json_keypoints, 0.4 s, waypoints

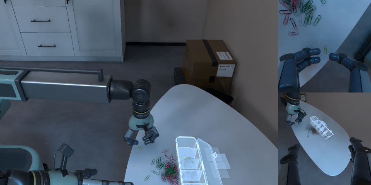R 662 -220 646, 75 43 -50, 65 -63 43, 126, tips 0 -75 146, 12 74 147, -12 74 147. L 736 84 446, 0 0 -100, -95 -30 0, 19, tips 0 19 130, 12 -18 130, -12 -17 130. Camera 743 -559 1144, -2 81 -58, 100 2 0
{"right": {"points": [572.1, -272.3, 706.7, 614.5, -174.6, 615.0, 709.5, -266.1, 677.9], "thumb": [0.0, -74.9, 145.6], "index": [11.5, 73.6, 146.7], "middle": [-11.5, 73.6, 146.7]}, "left": {"points": [736.1, 84.1, 565.7, 717.3, 77.9, 445.8, 754.6, 89.7, 445.7], "thumb": [0.0, 18.8, 129.6], "index": [11.5, -17.6, 130.2], "middle": [-11.5, -17.2, 130.1]}}

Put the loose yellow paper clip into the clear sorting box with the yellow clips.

{"right": {"points": [572.0, -272.2, 706.8, 614.4, -174.6, 615.1, 709.4, -266.1, 678.0]}, "left": {"points": [733.8, 81.0, 536.2, 715.0, 75.1, 416.2, 752.2, 88.0, 416.2], "thumb": [0.0, 18.6, 129.6], "index": [11.5, -17.9, 130.2], "middle": [-11.5, -17.3, 129.9]}}
